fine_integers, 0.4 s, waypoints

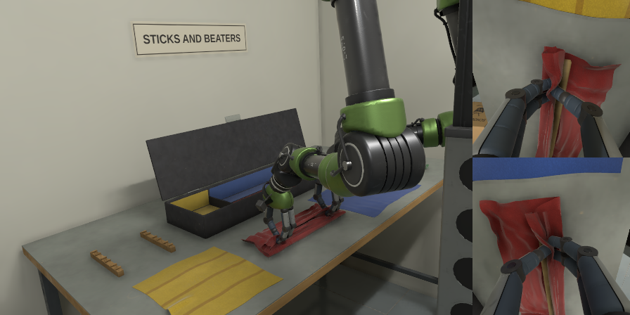R 344 -123 833, 0 -1 -100, -100 0 0, 0, tips 0 -6 145, 12 4 146, -12 4 146. L 343 112 835, 0 0 -100, 100 0 0, 0, tips 0 7 145, 12 -4 147, -12 -4 147. Base. Camera -289 822 1295, 72 -65 -24, -68 -73 -8
34429,-12333,83288,22161,-22201,48,0,0,-602,14502,1151,396,14632,-1152,386,14590,34343,11188,83470,22220,22201,80,0,0,714,14507,1152,-392,14707,-1152,-387,14699,0,0,0

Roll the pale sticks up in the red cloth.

35280,-12369,83339,22159,-22205,50,3927,0,-2787,14565,1151,2619,14667,-1151,2642,14666,35187,11168,83471,22209,22200,86,3966,0,2780,14555,1152,-2716,14667,-1152,-2718,14657,-8,2,-1
